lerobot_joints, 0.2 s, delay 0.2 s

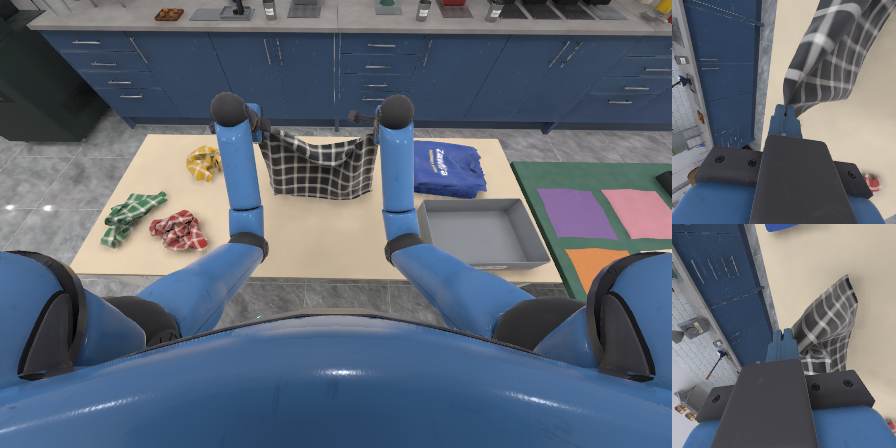R joints -11 32 106 -8 -98 98, 680 -132 359, 64 -1 -77, -77 1 -64, 2. L joints 2 32 106 2 -98 -92, 686 230 360, 64 -1 -77, -77 1 -64, 3. Torso joints 743. Base. Head 0 62. Camera 95 0 850, 47 0 -88, 0 -100 0
{"right_j1.pos": -10.8, "right_j2.pos": 32.1, "right_j3.pos": 105.9, "right_j4.pos": -7.7, "right_j5.pos": -98.5, "right_j6.pos": 97.9, "right_grip.pos": 2, "left_j1.pos": 2.1, "left_j2.pos": 31.9, "left_j3.pos": 106.2, "left_j4.pos": 2.2, "left_j5.pos": -98.2, "left_j6.pos": -92.0, "left_grip.pos": 3, "t1.pos": 743.3, "forward.pos": 0.0, "left.pos": 0.0, "turn_left.pos": 0.0, "pan.pos": 0.1, "tilt.pos": 62.0}

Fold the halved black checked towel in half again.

{"right_j1.pos": -10.8, "right_j2.pos": 32.1, "right_j3.pos": 105.9, "right_j4.pos": -7.7, "right_j5.pos": -98.5, "right_j6.pos": 98.0, "right_grip.pos": 4, "left_j1.pos": 2.1, "left_j2.pos": 31.9, "left_j3.pos": 106.3, "left_j4.pos": 2.2, "left_j5.pos": -98.1, "left_j6.pos": -92.0, "left_grip.pos": 4, "t1.pos": 743.3, "forward.pos": 0.0, "left.pos": 0.0, "turn_left.pos": 0.0, "pan.pos": 0.1, "tilt.pos": 62.0}
